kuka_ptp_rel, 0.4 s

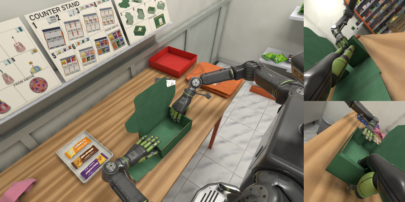R joints 73 46 -88 90 116 -49 -59, 477 -112 33, 1 15 -99, 8 99 15, 23, tips 15 28 124, 21 66 126, 4 66 126, -12 67 122, -27 68 110. L joints 39 31 -28 61 108 -89 -95, 492 167 1, 1 -52 -86, 14 85 -51, 31, tips 56 -104 74, 28 -147 92, 4 -153 102, -17 -144 99, -40 -123 83. Torso joints 379. Base. Camera 155 459 816, 49 -53 -70, -77 -64 -6

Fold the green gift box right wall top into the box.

R: PTP_REL {A1 -1.06, A2 0.49, A3 0.94, A4 -0.61, A5 0.59, A6 -0.59, A7 -1.60}
R: GRIP(18.1)
R: SET_thumb({thumb_x 0.1, thumb_y 3.5, thumb_z 0.0})
R: SET_index({index_x 0.3, index_y 3.5, index_z 0.0})
R: SET_middle({middle_x 0.0, middle_y 1.1, middle_z -0.4})
R: SET_ring({ring_x -0.2, ring_y 1.7, ring_z 0.5})
R: SET_little({little_x -0.1, little_y -1.2, little_z 0.1})
L: GRIP(16.1)
L: SET_index({index_x -0.4, index_y 3.9, index_z 2.4})
L: SET_ring({ring_x -0.8, ring_y -0.1, ring_z -0.9})
L: SET_little({little_x 1.0, little_y 0.2, little_z 0.6})
SET_base({forward 0.1, left -0.1, turn_left -0.05})
